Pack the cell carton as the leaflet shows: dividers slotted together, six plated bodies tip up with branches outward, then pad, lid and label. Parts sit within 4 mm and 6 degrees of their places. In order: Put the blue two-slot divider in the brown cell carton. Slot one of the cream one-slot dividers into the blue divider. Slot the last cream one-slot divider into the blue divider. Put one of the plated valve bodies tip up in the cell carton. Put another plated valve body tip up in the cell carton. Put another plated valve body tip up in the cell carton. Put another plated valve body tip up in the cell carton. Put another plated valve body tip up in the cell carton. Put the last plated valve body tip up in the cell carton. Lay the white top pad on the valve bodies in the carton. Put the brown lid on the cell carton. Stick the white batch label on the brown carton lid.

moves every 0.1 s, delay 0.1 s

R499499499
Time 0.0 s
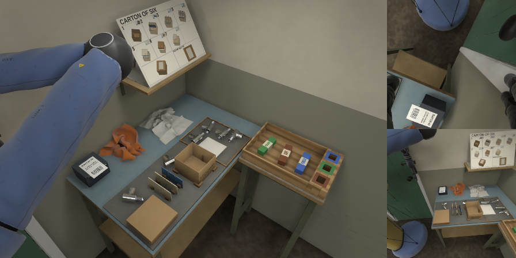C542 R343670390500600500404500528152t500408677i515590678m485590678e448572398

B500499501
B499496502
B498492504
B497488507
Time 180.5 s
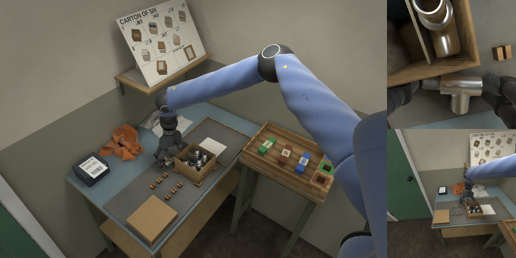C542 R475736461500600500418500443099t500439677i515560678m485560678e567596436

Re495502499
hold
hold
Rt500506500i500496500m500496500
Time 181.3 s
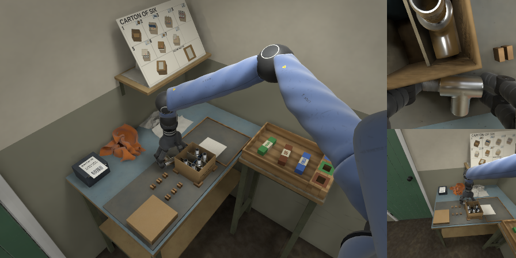C542 R475737461500600500418500443082t500447677i515552678m485552678e566596436

Rt500508499i500495500m500495500
Rt500515498i500491499m500491499
Rt500515498i500489499m500489499
Rt500516498i500487499m500487499
Rm500486499
hold
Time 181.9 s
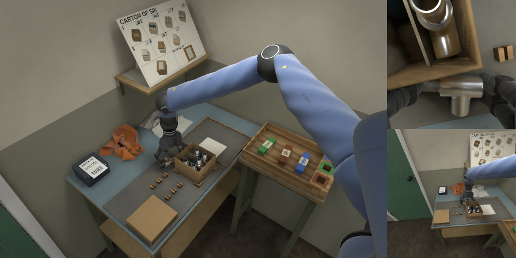C542 R475737461500600500418500443080t500449676i515551678m485552678e567596436

Ri500487499
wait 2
R500495498
R498492498501502500500
R487487494501508500500
R476485489500513500500
R476496488500512500500
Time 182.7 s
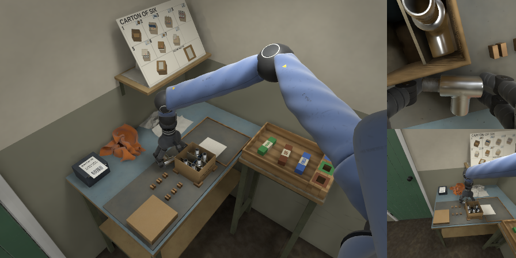C542 R472734460500600500415500448080t500449676i515551678m485552678e566595435

R481509491500510500500e478514495
R491510495500506500500
R498503498
hold
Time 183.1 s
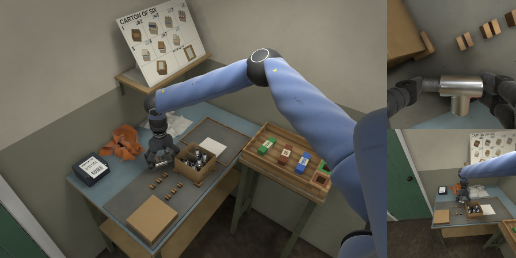C542 R464736457500600500408500461080t500449676i515551678m485552678e558598434

hold
hold
R499498499
hold
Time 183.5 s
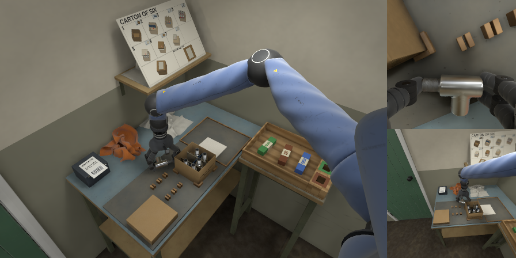C542 R464737457500600500408500461080t500449676i515551678m485552678e559599434

hold
R500499498t500508500i500493500m500493500
Rt500499500i500499500m500499500
Rt500499500i500502500m500502500
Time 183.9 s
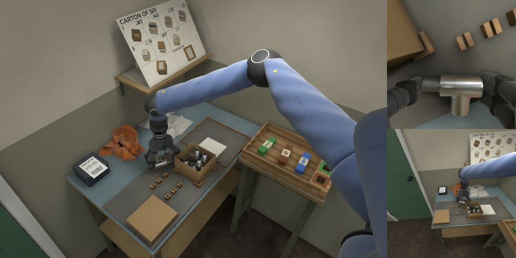C542 R464737457500600500408500461081t500449676i515551678m485552678e559599434

R500498499t500498500i500503500m500503500
Rt500497500i500504500m500504500
Rt500493500i500506500m500506500
Ri500504500m500504500
Rt500496500
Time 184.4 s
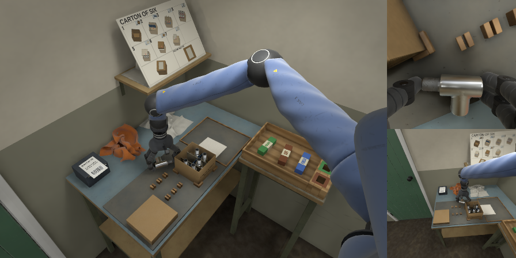C542 R464737457500600500408500461090t500443676i515556678m485556678e559599434

Rt500499500
hold
R500497499
R500490499
R500484498500499500500
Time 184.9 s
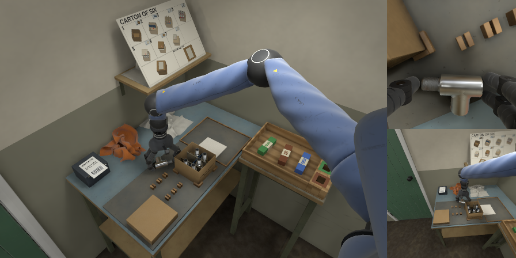C542 R464736457500600500408500461096t500440676i515558678m485558678e559599434

R499483498501492500500
R499485499501484500500
R498489500501476500500
R497494500501470501500
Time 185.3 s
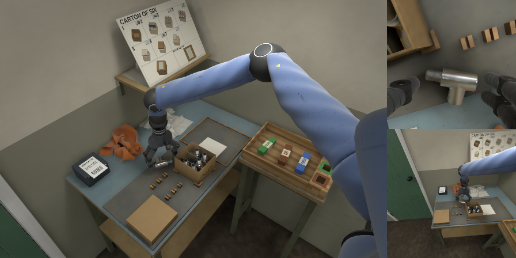C542 R464729457499600501419500441096t500440676i515558678m485558678e559592433

R496496500501467502500e501500500
R497496501501466502500e501500500
R498496500501467502500e501499500
R497495500501467502500t500504500i500496500m500496500e502503501
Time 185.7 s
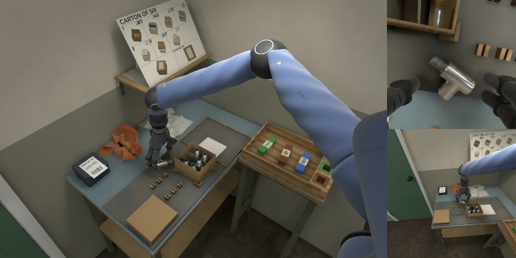C542 R462728458496600501459499409096t500440676i515558678m485558678e560590433

R498496500500467502500t500512500i500488500m500489500e502504501
R498496500500467502500m500489500e500500500
R497496500500467502500t500504500i500497500m500497500e501506501
R496495500499468502500t500501500i500498500m500498500e498505500
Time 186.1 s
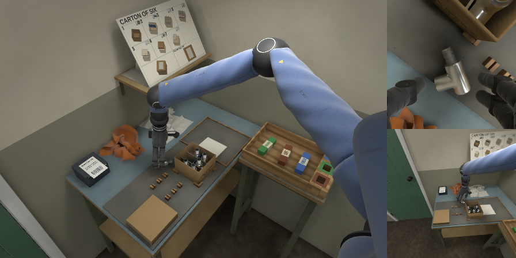C542 R461727458493600499504499400076t500450677i515548678m485549678e561589434

R498497501499474502500t500504500i500496500m500496500e496501499
R498497500500482501500t500513499i500490499m500490499
R499497499500491501500t500503500i500497500m500498500
Rt500498500i500502500m500501500
